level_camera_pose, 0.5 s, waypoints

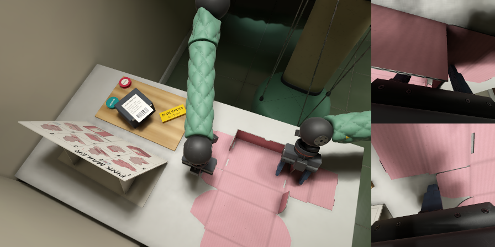R -23 856 239, 0 100 0, 92 0 -40, 0. L 292 853 206, -18 89 -42, 92 0 -40, 70. Base. Camera 1671, -8 89 45, 100 9 0
R494714310500600500592500460000 L573713301482589458592500460070 B500500500

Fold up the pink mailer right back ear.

R497713309500600500592500460000 L573717301481588457592500460070
